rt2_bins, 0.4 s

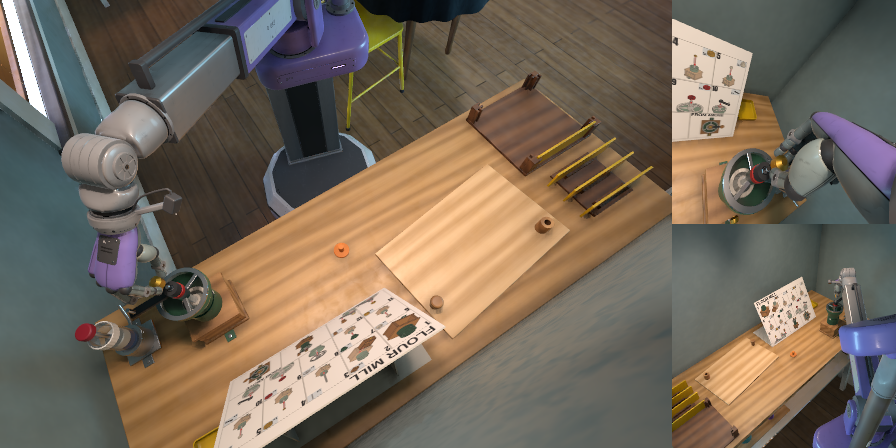R 742 -360 289, 0 0 -100, 87 -50 0, 14, tips 15 31 122, 23 59 122, 6 60 122, -8 28 65, -17 31 56. Base. Camera 980 -52 843, -42 4 -91, 25 97 -8

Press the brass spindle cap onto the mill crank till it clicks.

0 128 128 125 128 128 128 255 128 128 128 128 128 128 128 128 128 128 128 128 128 128 128 128 128 128
